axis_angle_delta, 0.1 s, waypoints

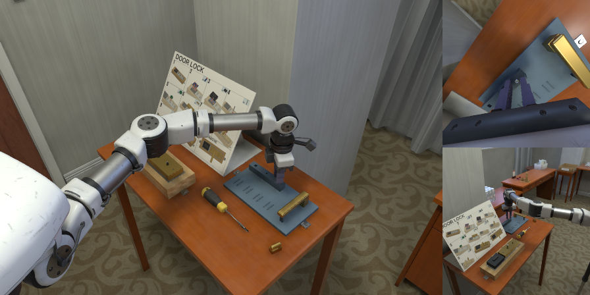R 847 -260 57, 0 0 -100, -80 -59 0, 18. Base. Camera 79 -504 865, 65 38 -65, 48 -88 -4

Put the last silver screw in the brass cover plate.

position: 0.0 0.0 -0.9; rotation: 0.10 0.87 0.48 0.7
base: 0.0 0.0 0.0
